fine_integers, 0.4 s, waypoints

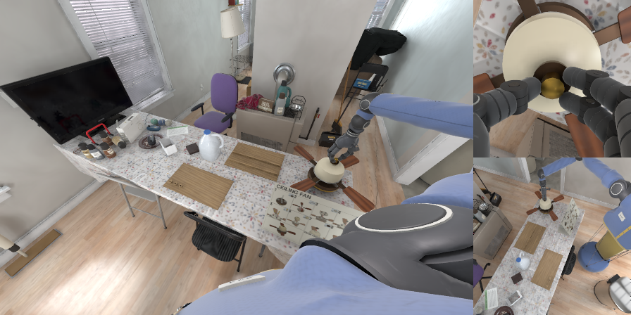R 514 -862 989, 0 1 -100, 37 93 0, 20, tips 0 -23 175, 15 21 177, -15 19 177. Base. Head -23 46. Camera 128 -44 1698, 64 -27 -72, -39 -92 -1
51433,-86161,98890,-5977,-30794,-67,2045,0,-2311,17522,1517,2067,17747,-1517,1902,17726,0,0,0,-3995,7986

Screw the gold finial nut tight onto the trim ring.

51548,-86018,98870,5779,-30794,-78,1732,0,-2011,17422,1517,2074,17742,-1517,1818,17703,0,0,1,-3972,7990
